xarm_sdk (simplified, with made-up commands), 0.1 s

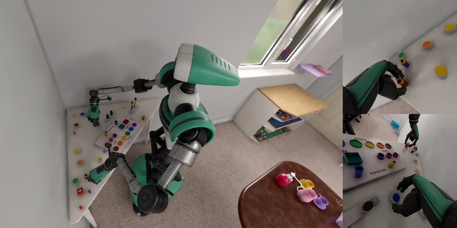R 502 -247 35, -1 -1 -100, 1 100 -1, 40, tips 15 19 124, 24 74 125, 6 74 125, -10 40 66, -21 39 60. L 439 173 27, 2 1 -100, -94 -34 -2, 24, tips 15 -28 124, 24 -66 125, 6 -67 125, -10 -41 66, -21 -39 60. Base. Camera 292 571 1019, -28 -66 -70, -96 16 23
right.set_servo_cartesian([501.7, -246.7, 34.7, -179.6, -0.4, 179.3])
right.set_gripper_position(356)
right.move_thumb(14.9, 19.0, 124.5)
right.move_index(23.6, 74.3, 124.9)
right.move_middle(5.9, 74.2, 125.3)
right.move_ring(-10.2, 40.1, 66.3)
right.move_little(-21.4, 39.0, 59.8)
left.set_servo_cartesian([438.6, 172.8, 27.4, -178.9, 0.0, -70.3])
left.set_gripper_position(210)
left.move_thumb(15.3, -28.1, 124.5)
left.move_index(23.5, -66.3, 125.4)
left.move_middle(6.5, -67.2, 125.0)
left.move_ring(-10.0, -40.6, 66.2)
left.move_little(-21.3, -39.1, 59.9)
base.move(0.0, 0.0, 0.0)

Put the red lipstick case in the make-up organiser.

right.set_gripper_position(360)
right.move_thumb(15.2, 19.2, 124.2)
right.move_index(23.6, 73.9, 125.1)
right.move_middle(5.9, 74.4, 125.4)
right.move_ring(-10.3, 40.1, 65.9)
right.move_little(-20.6, 39.1, 59.9)
left.set_servo_cartesian([439.3, 172.8, 27.0, -178.8, 0.0, -70.3])
left.set_gripper_position(139)
left.move_thumb(15.2, -32.0, 124.5)
left.move_index(23.5, -61.3, 125.4)
left.move_middle(6.5, -63.3, 125.0)
left.move_ring(-10.1, -40.9, 66.2)
left.move_little(-20.5, -39.1, 59.9)
base.move(0.0, -0.1, 0.0)
